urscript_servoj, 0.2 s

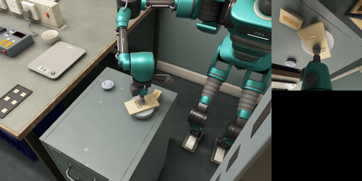R joints 131 69 -111 102 -91 75 -102, 426 -291 59, 4 -1 -100, 71 71 2, 40. Torso joints 316. Camera 893 -50 700, -58 -33 -74, -48 88 -1
servoj([2.2876, 1.1966, -1.9408, 1.7836, -1.5920, 1.3096, -1.7736])
rq_move(0)
set_torso([0.316])

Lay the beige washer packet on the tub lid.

servoj([2.3197, 1.2708, -1.9186, 1.7866, -1.5795, 1.3625, -1.8470])
